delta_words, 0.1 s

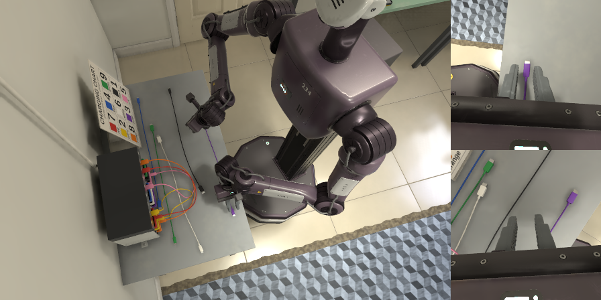R -92 1125 566, -41 86 31, 60 0 80, 25. L 74 1205 239, 16 86 -48, -95 0 -30, 21. Base. Camera 1255, 3 93 37, 100 -4 0

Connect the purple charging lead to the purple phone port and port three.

R right 6 down 17 away 31 cw 9 tipright 1 L tipaway 0 B500500500
